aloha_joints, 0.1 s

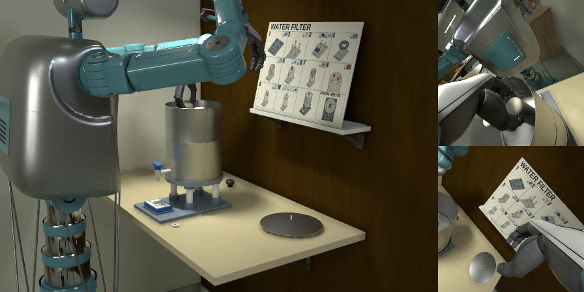R joints 107 53 -63 109 -99 95 -137, 491 -240 497, -1 0 -100, 99 17 -1, 47, tips 15 16 125, 24 77 125, 6 78 125. L joints 97 13 -80 64 123 -108 -99, 457 63 349, 0 0 -100, 93 37 0, 36, tips 15 -21 124, 23 -72 125, 6 -72 125. Torso joints 317. Base. Camera -395 -1467 618, 53 82 -23, 84 -54 1
[1.696, 0.235, -1.401, 1.123, 2.150, -1.880, -1.725, 0.37, 0.015, -0.021, 0.124, 0.023, -0.072, 0.125, 0.006, -0.072, 0.125, 1.864, 0.933, -1.100, 1.900, -1.731, 1.663, -2.389, 0.48, 0.015, 0.016, 0.125, 0.024, 0.077, 0.125, 0.006, 0.078, 0.125, 0.317, 0.000, 0.000, 0.000]

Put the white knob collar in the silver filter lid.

[1.699, 0.236, -1.402, 1.126, 2.149, -1.879, -1.722, 0.41, 0.015, -0.019, 0.124, 0.024, -0.074, 0.125, 0.006, -0.074, 0.125, 1.863, 0.934, -1.100, 1.900, -1.731, 1.663, -2.389, 0.49, 0.015, 0.016, 0.125, 0.024, 0.077, 0.125, 0.006, 0.078, 0.125, 0.317, 0.000, 0.000, 0.000]
